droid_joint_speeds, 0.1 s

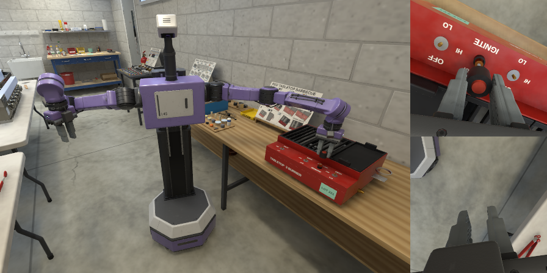R joints 125 101 84 119 -7 -164 40, 335 -459 315, 0 0 -100, 82 -58 0, 24. L joints 91 59 94 41 -56 -115 144, 551 614 196, 0 1 -100, -82 -57 0, 31. Torso joints 694. Base. Camera 1214 -99 710, -86 21 -46, 24 97 -1

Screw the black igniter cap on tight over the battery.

[0.00, 0.00, 0.00, 0.00, 0.00, 0.00, 0.01, 0.75, -0.07, 0.04, -0.01, 0.05, -0.02, 0.11, -0.04, 0.73, 0.000, 0.000, 0.000, 0.00]
